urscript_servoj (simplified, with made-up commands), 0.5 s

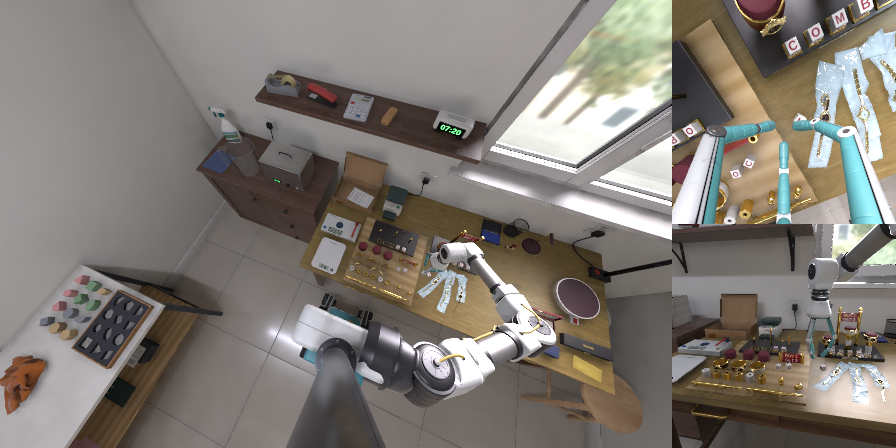R joints 61 56 -91 82 -104 62 -2, 489 -320 60, 0 1 -100, -85 -53 -1, 30, tips 0 -22 200, 18 11 199, -19 11 199. Torso joints 504. Base. Camera 33 13 1257, 39 17 -91, 38 -92 -1
servoj([1.0599, 0.9742, -1.5950, 1.4293, -1.8142, 1.0863, -0.0428])
rq_move(211)
set_thumb([0.000, -0.022, 0.200])
set_index([0.018, 0.011, 0.199])
set_middle([-0.019, 0.011, 0.199])
set_torso([0.504])
set_base([0.000, 0.000, 0.0000])

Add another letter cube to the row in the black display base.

servoj([1.0174, 1.0008, -1.5896, 1.3948, -1.8036, 1.0425, 0.0103])
set_middle([-0.018, 0.010, 0.199])
set_base([0.000, 0.000, -0.0001])
